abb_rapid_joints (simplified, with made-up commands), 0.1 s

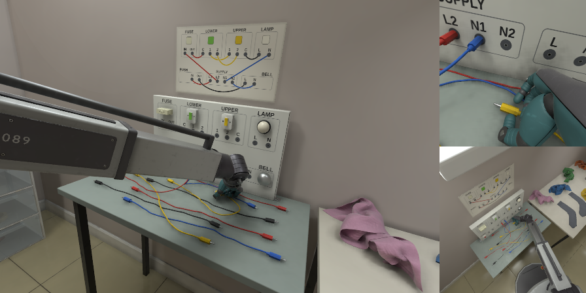R joints 9 72 203 42 -53 -30, 766 22 777, -15 45 -88, 98 19 -8, 7, tips 18 29 104, 18 66 104, 7 36 87, -8 31 78, -18 32 70. Torso joints 667. Base. Camera 239 -446 1191, 70 65 -29, 70 -71 8
MoveAbsJ [9.0,71.9,202.7,42.2,-53.2,-30.0], v10, fine, tool0;
g_MoveTo 6.7;
Set_thumb [17.6,29.5,104.2];
Set_index [17.9,65.8,103.8];
Set_middle [6.6,36.5,86.7];
Set_ring [-8.5,31.0,78.4];
Set_little [-18.4,32.0,70.4];
Set_torso [667.0];
Set_base [0.0,0.0,0.0];

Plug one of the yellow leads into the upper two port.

MoveAbsJ [9.0,71.5,203.7,42.3,-53.0,-30.3], v40, fine, tool0;
g_MoveTo 2.1;
Set_thumb [17.6,34.5,104.1];
Set_index [17.9,62.8,104.8];
Set_middle [6.0,36.0,86.9];
Set_ring [-8.9,31.3,77.6];
Set_little [-17.3,32.4,70.5];
Set_base [0.0,0.1,0.0];
